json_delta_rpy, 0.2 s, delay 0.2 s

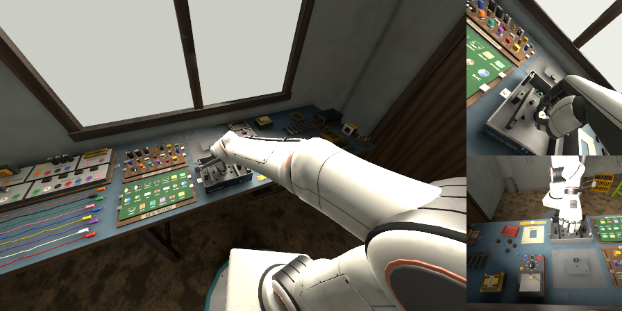R 484 249 33, 5 -9 -99, 90 44 1, 15, tips 22 47 177, 34 82 178, 8 85 178, -14 61 80, -31 60 72. Base. Head 4 45. Camera 21 163 606, 70 5 -71, 8 -100 0

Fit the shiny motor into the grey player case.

{"arm": {"position": {"x": 0.5, "y": -0.3, "z": -1.7}, "grip": 0.00}}
